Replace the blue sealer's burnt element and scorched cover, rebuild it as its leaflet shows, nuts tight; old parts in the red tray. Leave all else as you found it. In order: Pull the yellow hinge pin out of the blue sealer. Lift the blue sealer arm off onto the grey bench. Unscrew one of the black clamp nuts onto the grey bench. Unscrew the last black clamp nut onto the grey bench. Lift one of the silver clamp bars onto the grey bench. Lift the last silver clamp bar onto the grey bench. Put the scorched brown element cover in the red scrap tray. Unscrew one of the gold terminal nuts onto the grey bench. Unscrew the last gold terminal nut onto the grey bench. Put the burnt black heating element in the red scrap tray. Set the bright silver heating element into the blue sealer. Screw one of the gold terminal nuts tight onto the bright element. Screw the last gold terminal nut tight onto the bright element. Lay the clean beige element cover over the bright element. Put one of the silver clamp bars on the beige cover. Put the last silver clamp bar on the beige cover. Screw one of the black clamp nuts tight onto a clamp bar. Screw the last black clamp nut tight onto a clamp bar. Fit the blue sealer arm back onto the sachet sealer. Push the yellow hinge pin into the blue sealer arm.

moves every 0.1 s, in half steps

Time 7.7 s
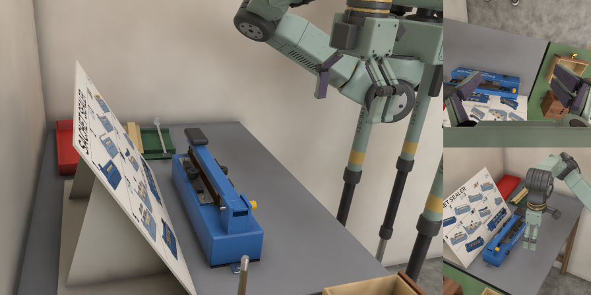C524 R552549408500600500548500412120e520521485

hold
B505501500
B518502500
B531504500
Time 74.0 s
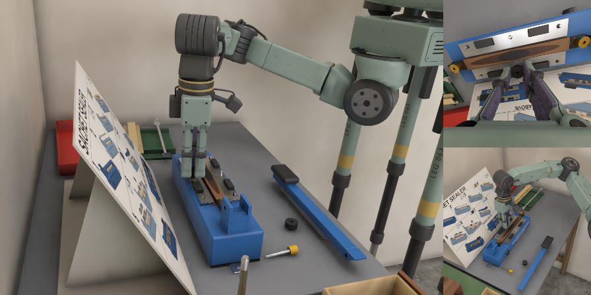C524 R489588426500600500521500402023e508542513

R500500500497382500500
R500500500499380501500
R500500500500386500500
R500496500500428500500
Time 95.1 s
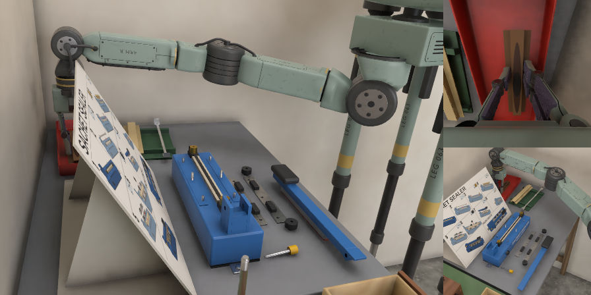C524 R414605479500600500407500463027e502553499

hold
R500496500
R500484500
R503468500500502500500
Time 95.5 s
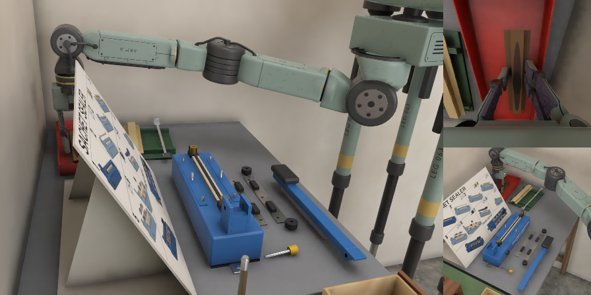C524 R414604479500600500407500463029e502552498

R511442500500514500500
R524424502500530500500
R545416504500554500500
R564426503500578500500
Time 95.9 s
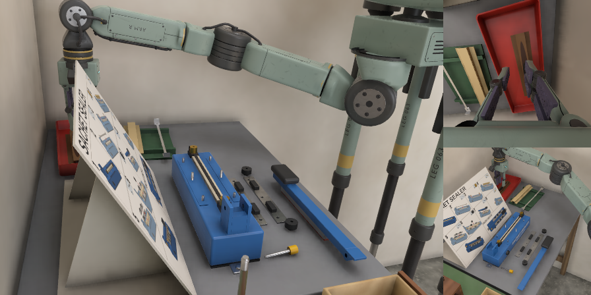C524 R421587479499600500400500493029e505545504

R578450500499594499500e542460584
R584476498499600499500e546466580
R586492495499606499500
R588498494497608497500
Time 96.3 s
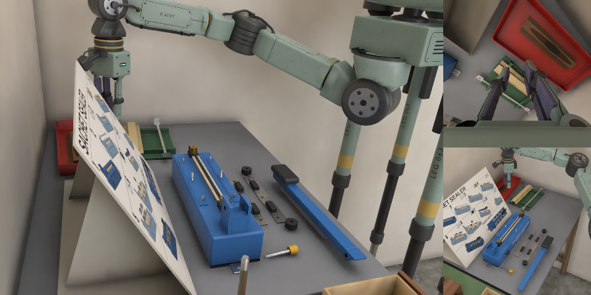C524 R439582478499600500422499562029e515537522

R591500488497612497500
R592502481497614497500
R590502475499614496500
R590500472500616497500
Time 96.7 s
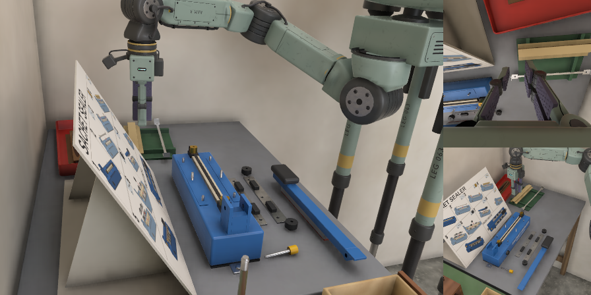C524 R456582475499600500483500599029e525531533

R584500467500612497500
R579500464499604499500e527476513
R575502459499604499500e514498514
R570502455499602499500e503514511
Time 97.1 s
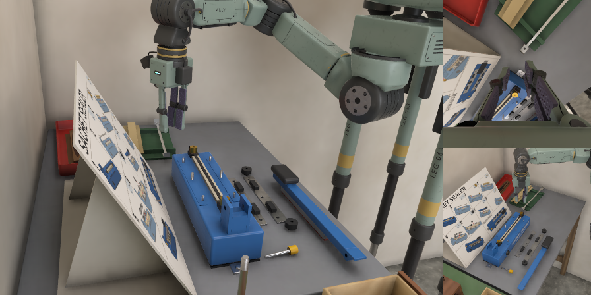C524 R475582466499600501566500575029e532525536

R563500453499598499500e497506500
R558500453499592499500e486522500
R549500456499580499500e480526497
R533506468499556499500e487514495
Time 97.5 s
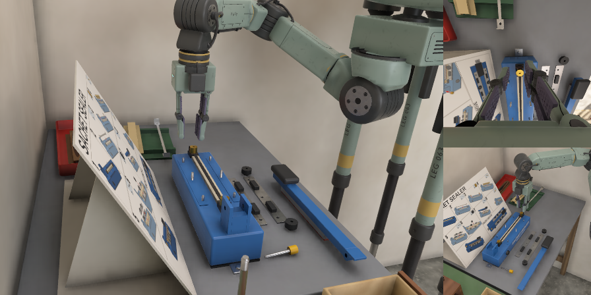C524 R486582457499600500598501522029e530528536

R517510481499532499500
R507516490499514499500
R503522497
R500516500
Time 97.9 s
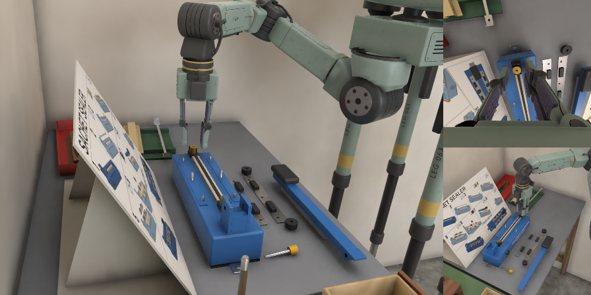C524 R488586455500600500599500512029e529529536

hold
R500500500
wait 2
R500500500500500500483
hold
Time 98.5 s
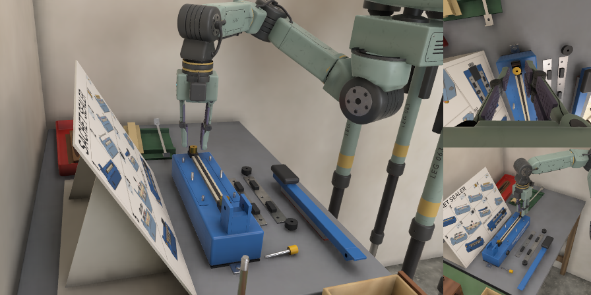C524 R488586455500600500599500512026e529529536

hold
hold
hold
R500506500
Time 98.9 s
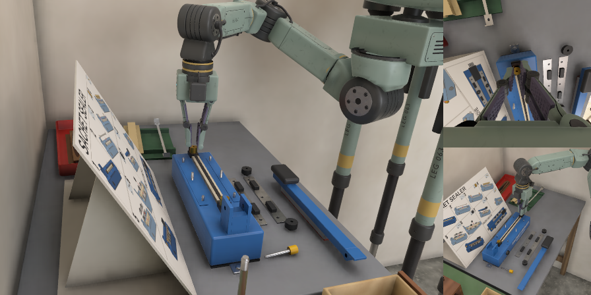C524 R488586455500600500599500512012e529529536

R499514499
R499516499500470500500
R500514500500422500500
R500514500501390499500
